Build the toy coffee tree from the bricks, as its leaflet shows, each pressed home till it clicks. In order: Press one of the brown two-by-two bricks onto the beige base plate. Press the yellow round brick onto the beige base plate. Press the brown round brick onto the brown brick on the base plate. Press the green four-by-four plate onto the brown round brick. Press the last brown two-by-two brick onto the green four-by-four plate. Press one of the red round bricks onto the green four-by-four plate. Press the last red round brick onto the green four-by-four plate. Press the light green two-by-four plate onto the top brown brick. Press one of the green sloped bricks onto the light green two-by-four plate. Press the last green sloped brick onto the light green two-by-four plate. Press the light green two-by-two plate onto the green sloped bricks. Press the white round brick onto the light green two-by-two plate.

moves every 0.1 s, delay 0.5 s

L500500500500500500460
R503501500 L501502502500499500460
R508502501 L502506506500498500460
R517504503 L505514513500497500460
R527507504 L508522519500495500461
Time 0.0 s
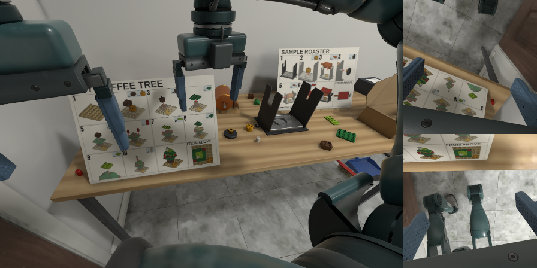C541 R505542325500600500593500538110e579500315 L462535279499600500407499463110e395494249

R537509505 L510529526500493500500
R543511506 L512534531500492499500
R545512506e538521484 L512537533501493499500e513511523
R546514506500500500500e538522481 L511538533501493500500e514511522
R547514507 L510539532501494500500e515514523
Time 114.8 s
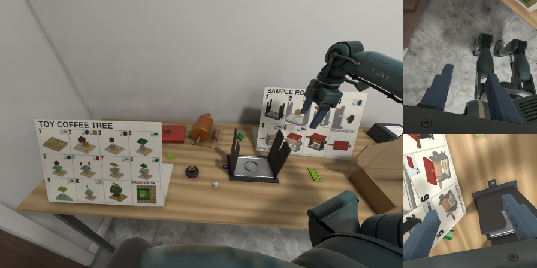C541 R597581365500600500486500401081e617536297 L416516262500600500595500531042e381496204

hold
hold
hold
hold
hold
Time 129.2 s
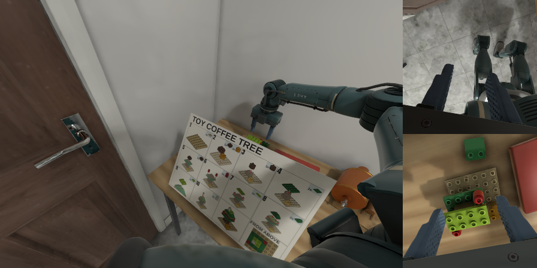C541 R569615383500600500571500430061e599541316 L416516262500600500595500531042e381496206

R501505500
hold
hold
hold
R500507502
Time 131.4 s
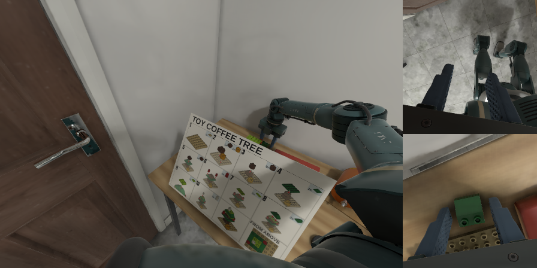C541 R582635390500600500566500425044e591552320 L416516262500600500595500531042e381496206

R500497500
R500494500
R500489500500501500500
R499484499500502500500
R496477498500505500500
R493473495500508500500
R490468493500513500500e513481493
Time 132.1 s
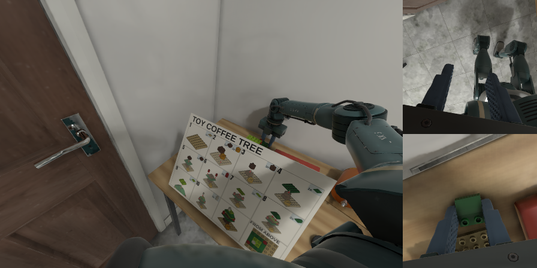C541 R582635390500600500566500425031e591552320 L416516262500600500595500531042e381496206

R488467491500516500500e513482492
R487470491500518501500e511484493
R488475491500519501500
R489482493500520500500
R491488494500520500500
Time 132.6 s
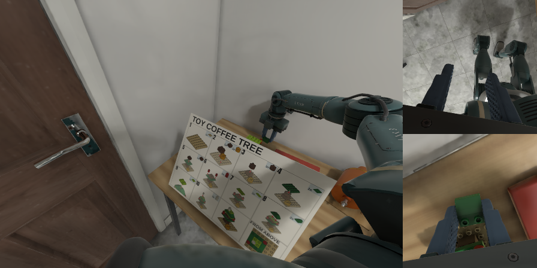C541 R580625389501600500560500420031e595547318 L416516262500600500595500531042e381496206

R493493495500520500500
R494496495500519500500
R493498496500519500500
R493498496500520501500
R493497496500520501500
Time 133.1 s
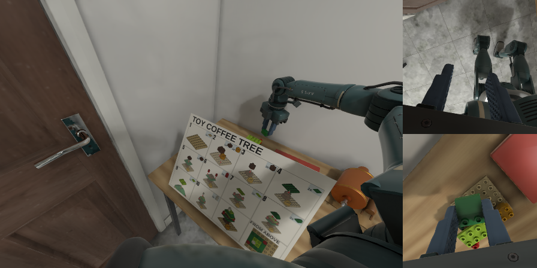C541 R574611384500600501532500405031e600540315 L416516262500600500595500531042e381496206

R494497496500519500500
R493497496500519500500
R493497495500519500500
R494497495500519500500
R494497495499520500500
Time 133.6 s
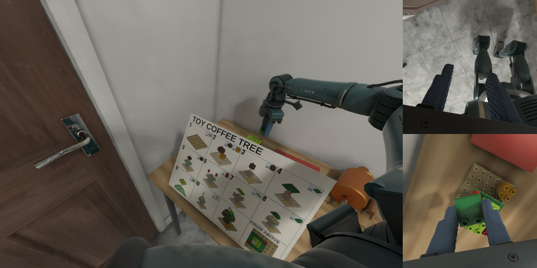C541 R571609382500600501497501400031e601539314 L416516262500600500595500531042e381496206

R494498496499520500500
R493498496500519500500
R494500497500516500500
R496502497500513500500
R497506498500508500500
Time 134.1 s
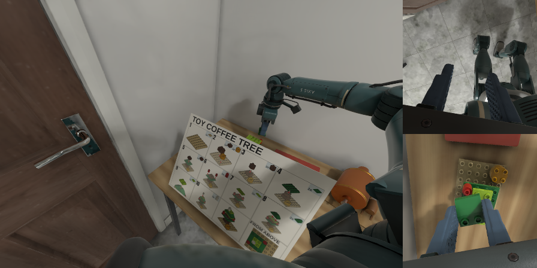C541 R567607379500600501462501407031e602538314 L416516262500600500595500531042e381496206

R499507499500504500500
R499506500
R500504500
hold
hold
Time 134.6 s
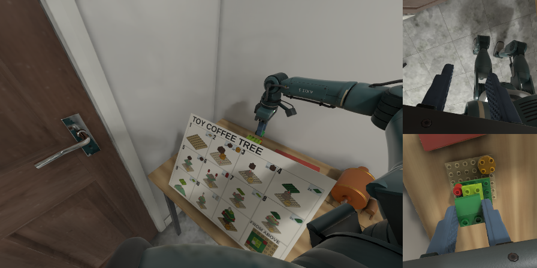C541 R564607377501600500435500424031e602538314 L416516262500600500595500531042e381496206

hold
hold
R500503500e500498500
R499506500e500499501
R499511499e500501501
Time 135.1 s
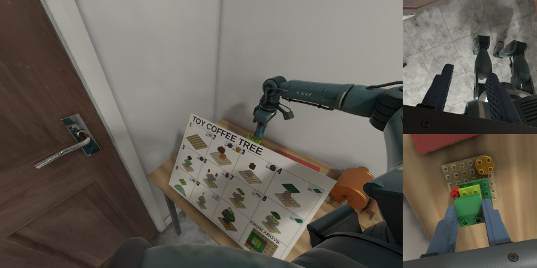C541 R564609377501600500433500426031e602539314 L416516262500600500595500531042e381496206

R499513499e499503501
R499511500
R500508500
R501506500
R501505500
R500507500
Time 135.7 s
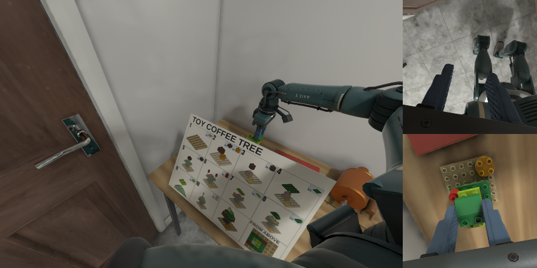C541 R564613377501600500433500426031e601539314 L416516262500600500595500531042e381497205

R500510500
R500511500500500500500
R501510500
hold
hold
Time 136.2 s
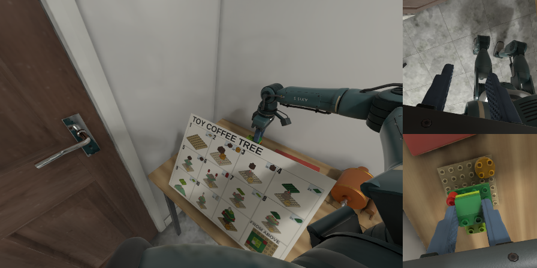C541 R564616377500600500433500426031e601540315 L416516262500600500595500531042e381496206

R501505500
R500501500500500500511
R500500500
hold
hold
hold
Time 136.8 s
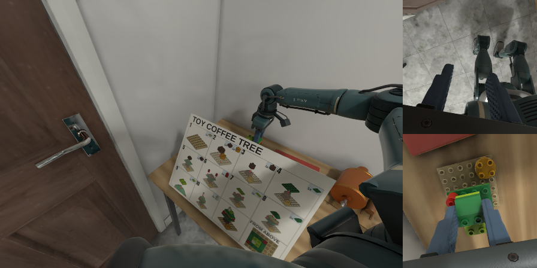C541 R564616377500600500433500426031e601541315 L416516262500600500595500531042e381497206

hold
R500497500 L500501500
R500493500 L499503499500501500500
R501488500 L498505498500502500500
R502484499500502500500 L498505498500503500500
R505483496500505500500 L498504499
R508485493500508500507 L499504499500502500500
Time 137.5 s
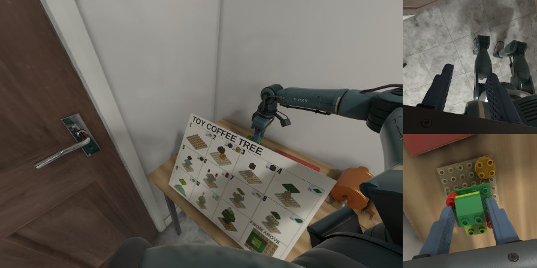C541 R564616377500600500433500426042e601540315 L416516262500600500595500531042e381496206

R515489488500513500500
R519494484500516501500
R524497481500518501500
R525497481499519500500
R525497480499520500500
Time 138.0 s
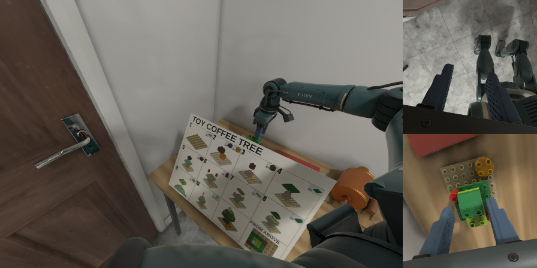C541 R565610376500600500430500428042e603539313 L415518262500600500596500528042e380498205

R525498480500520500500 L499500500
R526499479500520500500
R526498480500519500500
R525498480499519500500
R525498480499520500500
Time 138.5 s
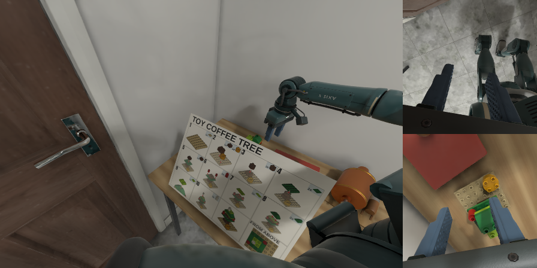C541 R575606368500600500413500451049e612538303 L415518262500600500596500527042e380499205

R526498480500519500500
R526498479500519500500
R526498479500520500500
R525498479500520500500e508506473
R525498480499519500500e507507473
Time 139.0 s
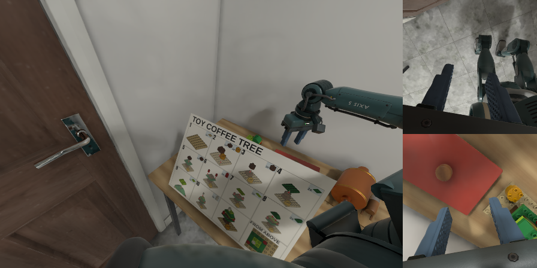C541 R588605357500600500401500485049e621540290 L415518262500600500596500527042e380499205

R525498480499519500500e506507474
R526498480500520500500
R525498480500519500500
R524499480500519500500
R523500481500519500500
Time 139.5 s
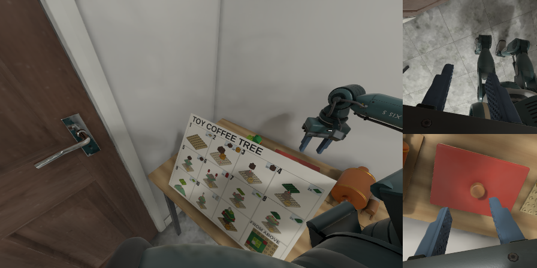C541 R602604347500600501402500521049e627541275 L415518262500600500596500527042e380499205

R523502482499520500500
R521502483499520500500e500506483
R520503483500520500500
R521503483500519499500
R521503482500519499500
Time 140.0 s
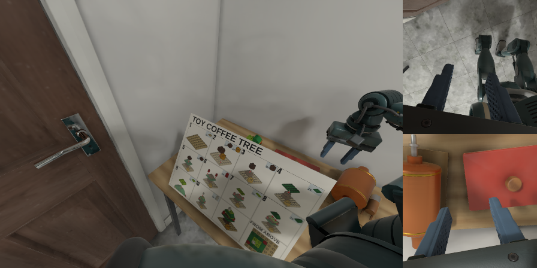C541 R615603336499600500416499554049e629544262 L415518262500600500596500527042e380499205

R521503482500519500500
R521503483500520500500
R521503483500520500500e498505484
R520502483500519500500
R520502483500519500500
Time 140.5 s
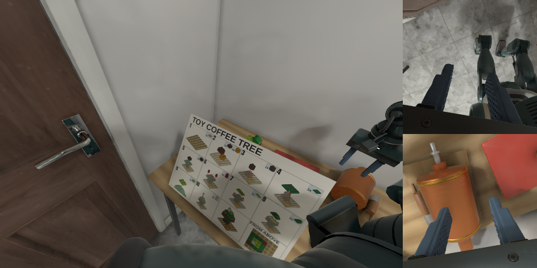C541 R627604327500600500440500580049e630546251 L415519262500600500596500527042e380499205

R521503482499520500500
R521504482499520500500
R521503483500519500500
R521503483500519500500e497503488
R520503483500520500500e497505490
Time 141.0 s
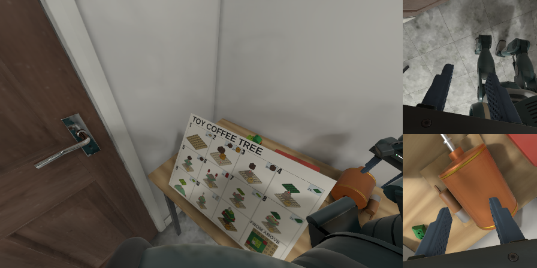C541 R638605318500600501472499596049e629547243 L415518262500600500596500527042e380499205

R519505484500520500500e497505491
R517506486500519500500e498504494
R515508486500519500500
R514508487500519500500
R514509488500520499500
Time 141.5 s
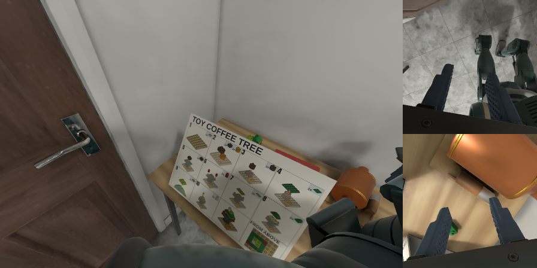C541 R649607309500600500508500600049e627547237 L415518262500600500596500527042e380499205

R513510489499520500500
R513510489500520500500e498507497
R513509489500519500500
R513509488500519500500
R513509488500519500500
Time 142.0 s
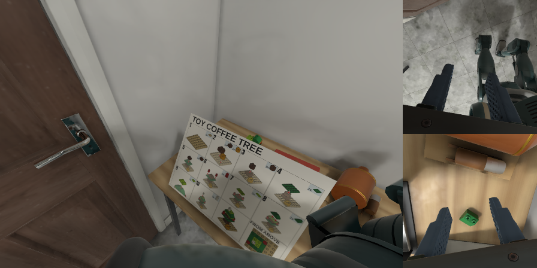C541 R658610301500600500542500591049e626549233 L415518262500600500596500527042e380499205

R513510488500520500500
R513510489500520500500
R513510489500519500500e499506500
R511510490500516500500e498507499
R509510492499513500500e499507502
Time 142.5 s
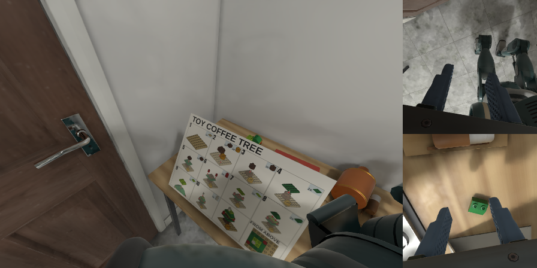C541 R665615295500600500572500570049e625552231 L415518262500600500596500527042e380499205

R506509495499509499500e500504502
R503508498500505499500
R501506498
R500504499
R500502500
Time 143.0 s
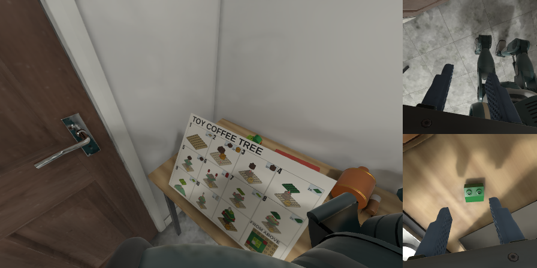C541 R671620289500600501591500542049e625554231 L415518262500600500596500527042e380499205

hold
hold
R500504503500501501500
R500508506500503501500
R500514506
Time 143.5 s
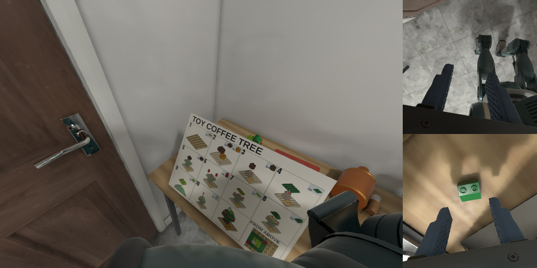C541 R673624288500600500594500533049e625556231 L415518262500600500596500527042e380499205

R500517504500502500500
R500518502
R500517500
R499514500
R500509500
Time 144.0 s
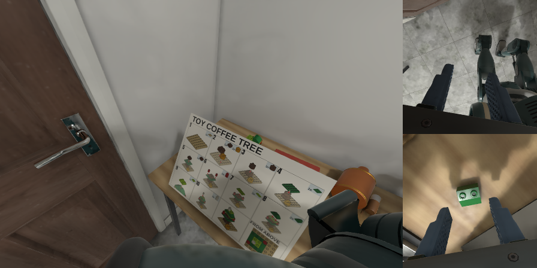C541 R673626289499600500595500531049e625556233 L415518262500600500596500527042e380499205

R500504500
hold
hold
hold
R500500500500500500460
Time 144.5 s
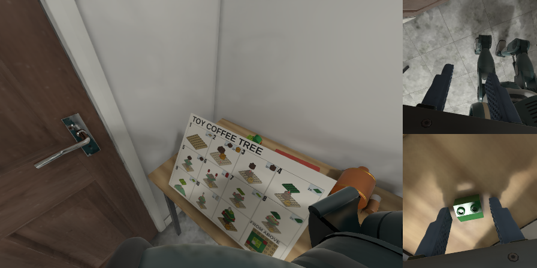C541 R673635290499600500595500530049e625559236 L415518262500600500596500527042e380499205

R500500500500500500460
R500500500500500500460
R500500500500500500463
hold
hold
R500498500
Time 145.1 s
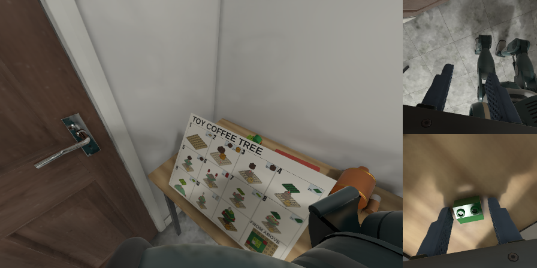C541 R673635290500600500595500530041e625560236 L415518262500600500596500527042e380499205

R500496500
R500492500e500499498
R500487500500499500500e500498497
R498483502500497500500
R495481504500493500500
R492480508500489500500
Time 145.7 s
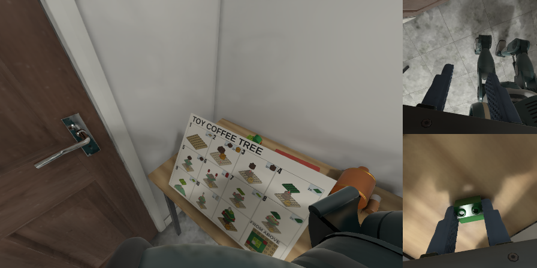C541 R673635290500600500595500530031e625560236 L415518262500600500596500527042e380499205

R490480510500485500500
R488481512500482500500
R486481512500481500500e502494501
R486481513500480500500e501494500
R486482513500480500500e501495501
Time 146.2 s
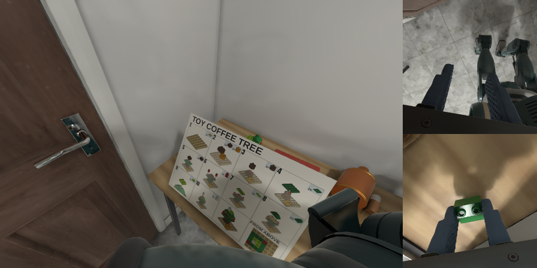C541 R672628291500600500594500535031e625557234 L415518262500600500596500527042e380499205

R486482513500480500500
R486482513500481500500
R486482513500481500500
R486482513500480500500
R484484514500480500500
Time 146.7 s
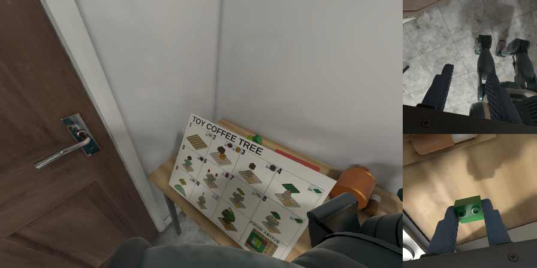C541 R665618297500600500578500562031e626553233 L415518262500600500596500527042e380499205

R482488515500480500500e502498507
R480491517500480500500e502499508
R478495519500480500500e502499509
R477497519500481500500e502500510
R476498520500481500500
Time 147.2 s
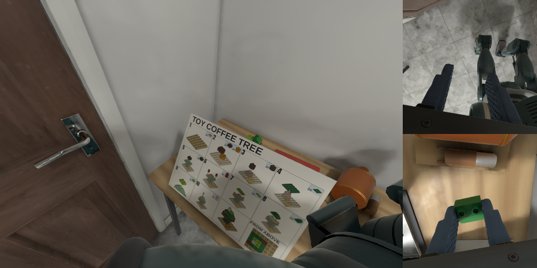C541 R658608304500600500551500586031e627549235 L415518262500600500596500527042e380499205

R475498520500480501500
R475498520500480501500
R476498520500481500500
R475498521501480500500
R475498521501480500500e501501517
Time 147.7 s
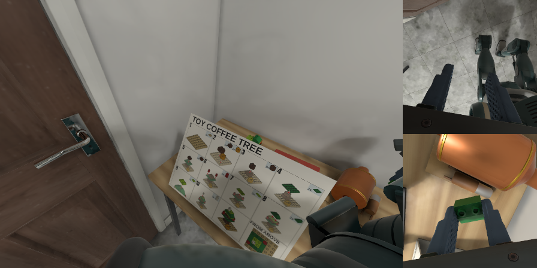C541 R647604313501600500517500599031e628548240 L415518262500600500596500527042e380499205

R475498520500480500500
R475498520500480500500
R475499520500480500500
R476498520500481500500
R476498520500481500500
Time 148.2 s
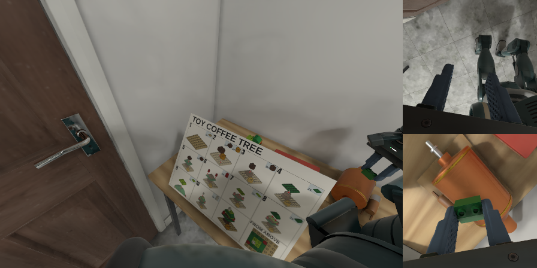C541 R634603323500600500481500598031e629546248 L415518262500600500596500527042e380499205

R476499520500480500500e498499522
R476499519500480500500
R476500519500480500500
R476501518501481501500
R476502518501480501500
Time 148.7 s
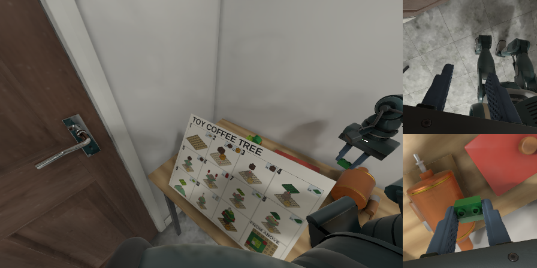C541 R621603334500600500447500585031e630545259 L415519262500600500596500527042e380499205

R477501518500480500500
R477501518500480500500
R477502518500481500500
R477502518500481500500
R477502518500480500500
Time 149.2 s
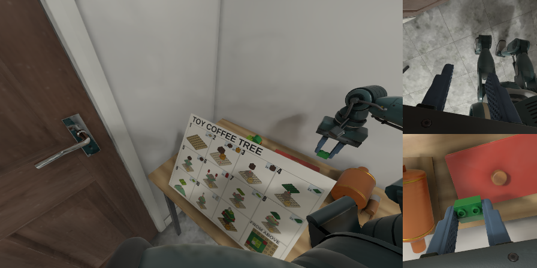C541 R608602344500600500421500561031e628543271 L415518262500600500596500527042e380499205

R477501518501480500500
R477501519501480500500
R476501519500480500500
R476502518500481500500
R477502517500481500500
